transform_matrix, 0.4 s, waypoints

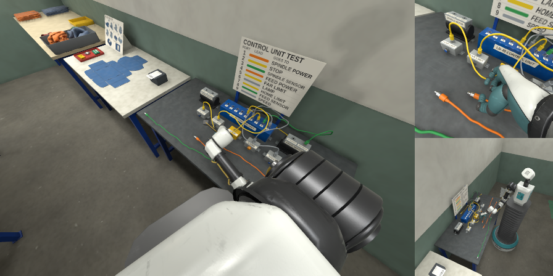R 426 -340 60, 35 20 -91, 40 -92 -5, 14, tips 17 27 106, 17 67 108, 6 44 74, -10 40 66, -21 39 59. Base. Head -33 55. Camera 51 -43 730, 48 -31 -82, -54 -84 0
matrix: 0.849 0.396 0.351 0.426 0.344 -0.917 0.202 -0.340 0.402 -0.051 -0.914 0.060; gripper: 0.014; thumb: 0.017 0.027 0.106; index: 0.017 0.067 0.108; middle: 0.006 0.044 0.074; ring: -0.010 0.040 0.066; little: -0.021 0.039 0.059
base: 0.000 0.000 0.000
head: -0.576 0.959

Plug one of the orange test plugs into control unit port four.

matrix: 0.853 0.383 0.355 0.427 0.332 -0.922 0.197 -0.338 0.403 -0.050 -0.914 0.026; thumb: 0.017 0.026 0.106; index: 0.017 0.066 0.108
